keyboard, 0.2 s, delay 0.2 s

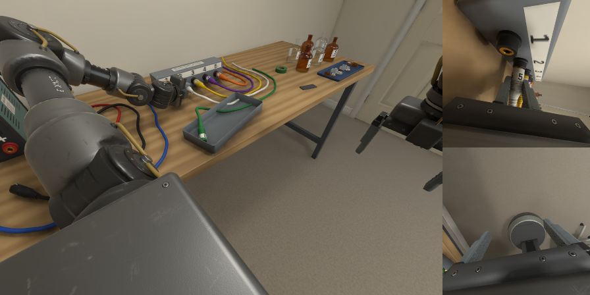R 344 276 237, 0 100 0, 62 0 -79, 110. L -153 370 755, 25 33 91, 31 -92 25, 24. Camera 1228, 0 70 72, 100 0 0

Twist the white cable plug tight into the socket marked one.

L> d4 s5 x24
